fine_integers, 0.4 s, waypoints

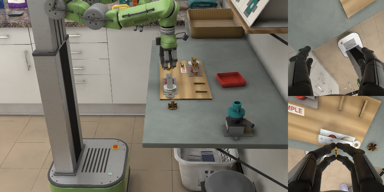R 475 -256 107, 1 -1 -100, 29 -96 1, 0, tips 19 -7 146, 18 8 146, -18 7 146, -18 -6 145. L 362 145 167, 0 -2 -100, -52 -85 2, 126, tips 18 74 147, 18 -74 147, -18 -74 147, -18 74 147. Base. Camera 458 -1664 726, -6 88 -48, 100 5 -3
47519,-25581,10726,30978,4590,192,0,1863,-685,14597,1842,768,14607,-1842,656,14552,-1842,-637,14549,36173,14500,16683,30045,-8486,131,12610,1842,7401,14657,1842,-7409,14653,-1842,-7409,14653,-1843,7409,14653,0,0,0

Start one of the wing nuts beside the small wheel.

45500,-24410,8201,31046,4593,-17,0,1855,-111,14325,1842,168,14407,-1842,255,14452,-1842,-237,14449,36168,14480,16689,30054,-8489,159,12610,1843,7401,14657,1842,-7410,14652,-1842,-7410,14652,-1842,7409,14653,-2,-1,1
